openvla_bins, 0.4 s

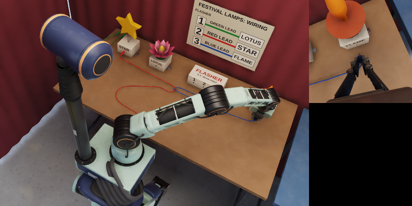R 518 71 1554, 11 33 94, 84 48 -26, 12. Base. Camera 1273, 7 -62 -78

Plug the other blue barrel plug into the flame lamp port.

134 123 138 128 125 119 0 128 128 128
